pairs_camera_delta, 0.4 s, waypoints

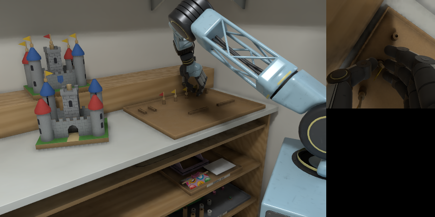R 182 -107 1491, 31 72 62, 89 1 -45, 11, tips 0 -18 176, 30 15 178, 0 16 178, -30 15 178. Camera 455, -2 -94 -34

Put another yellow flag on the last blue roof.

position x=+0 y=-7 z=-3 grip=-11 thumb thumb_x=+0 thumb_y=+7 thumb_z=-3 index index_x=+0 index_y=-4 index_z=-2 middle middle_x=+0 middle_y=-6 middle_z=-2 ring ring_x=+0 ring_y=-4 ring_z=-2
